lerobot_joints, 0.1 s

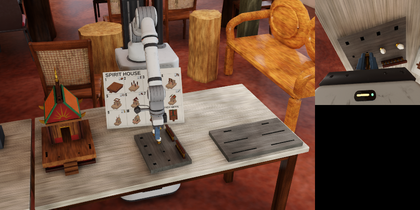R joints 5 56 82 0 41 92, 688 -57 116, 1 0 -100, -99 12 -1, 12. Torso joints 608. Base. Camera 1997 -364 1105, -83 20 -52, 24 97 -2
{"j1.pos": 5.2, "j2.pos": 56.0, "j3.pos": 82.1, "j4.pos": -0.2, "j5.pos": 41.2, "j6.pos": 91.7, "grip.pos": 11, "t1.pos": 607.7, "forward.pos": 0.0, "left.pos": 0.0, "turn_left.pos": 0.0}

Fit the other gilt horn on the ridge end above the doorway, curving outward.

{"j1.pos": 9.4, "j2.pos": 52.4, "j3.pos": 84.1, "j4.pos": 0.1, "j5.pos": 43.4, "j6.pos": 96.6, "grip.pos": 0, "t1.pos": 607.6, "forward.pos": 0.0, "left.pos": 0.0, "turn_left.pos": 0.0}
